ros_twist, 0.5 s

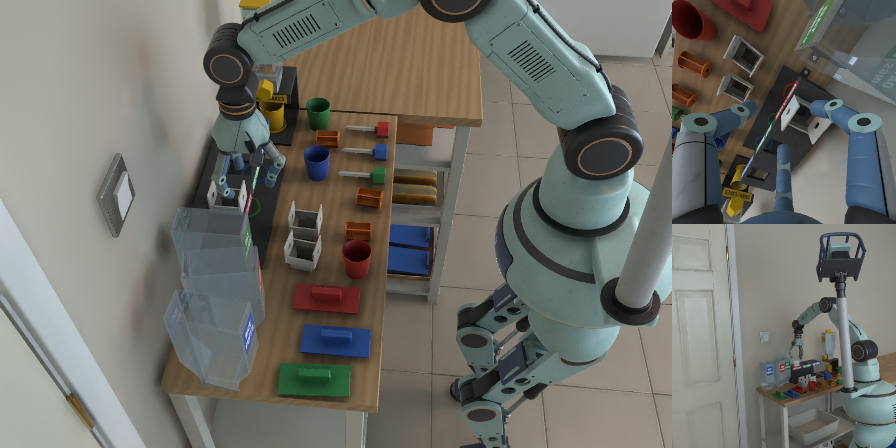R 567 38 1026, 1 6 -100, 100 -2 1, 68, tips 0 -42 147, 36 21 146, -37 21 146. Base. Camera 317 843 1878, 7 -64 -76, -99 -10 -1

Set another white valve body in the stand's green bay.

twist: {linear: {x: -0.166, y: 0.037, z: -0.130}, angular: {x: -0.25, y: 0.03, z: -0.22}}
gripper: {position: 0.067}
thumb: {thumb_x: 0.000, thumb_y: 0.000, thumb_z: 0.000}
index: {index_x: 0.000, index_y: 0.000, index_z: 0.000}
middle: {middle_x: 0.000, middle_y: 0.000, middle_z: 0.000}
cmd_vel: {linear: {x: 0.000, y: 0.000}, angular: {z: 0.000}}
